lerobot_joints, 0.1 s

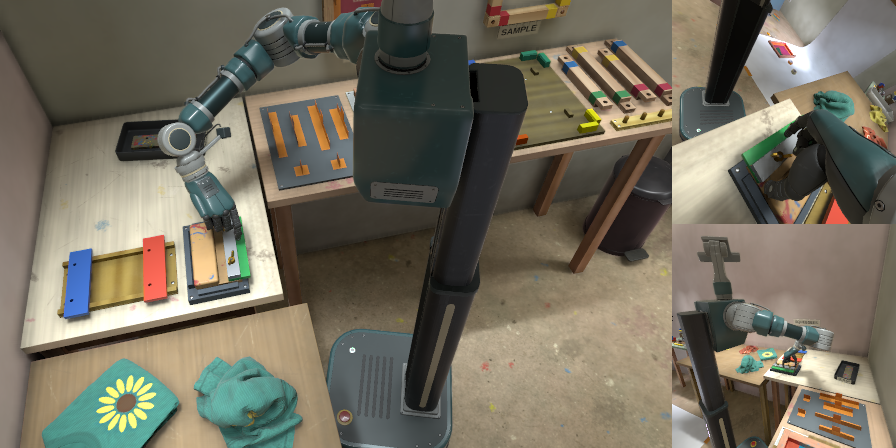R joints 64 37 -92 89 108 -72 -95, 417 -56 63, 0 1 -100, -75 66 0, 48, tips 15 4 124, 15 91 125, 6 44 74, -10 40 66, -21 39 59. Torso joints 836. Base. Camera 60 687 1005, 9 -63 -77, -99 -12 -1
{"j1.pos": 64.2, "j2.pos": 36.9, "j3.pos": -91.9, "j4.pos": 89.0, "j5.pos": 107.7, "j6.pos": -71.7, "j7.pos": -95.2, "grip.pos": 50, "thumb_x.pos": 14.6, "thumb_y.pos": 3.9, "thumb_z.pos": 124.1, "index_x.pos": 15.0, "index_y.pos": 90.9, "index_z.pos": 125.3, "middle_x.pos": 6.1, "middle_y.pos": 43.7, "middle_z.pos": 74.5, "ring_x.pos": -9.9, "ring_y.pos": 39.8, "ring_z.pos": 66.4, "little_x.pos": -21.4, "little_y.pos": 38.6, "little_z.pos": 59.3, "t1.pos": 835.7, "forward.pos": 0.0, "left.pos": 0.0, "turn_left.pos": 0.0}

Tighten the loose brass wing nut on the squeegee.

{"j1.pos": 65.3, "j2.pos": 37.6, "j3.pos": -91.3, "j4.pos": 90.8, "j5.pos": 108.1, "j6.pos": -72.7, "j7.pos": -93.9, "grip.pos": 50, "thumb_x.pos": 14.6, "thumb_y.pos": 3.0, "thumb_z.pos": 124.3, "index_x.pos": 15.1, "index_y.pos": 89.4, "index_z.pos": 125.3, "middle_x.pos": 6.1, "middle_y.pos": 43.7, "middle_z.pos": 73.9, "ring_x.pos": -9.9, "ring_y.pos": 39.8, "ring_z.pos": 66.4, "little_x.pos": -21.2, "little_y.pos": 38.6, "little_z.pos": 59.3, "t1.pos": 835.7, "forward.pos": 0.0, "left.pos": 0.0, "turn_left.pos": 0.0}
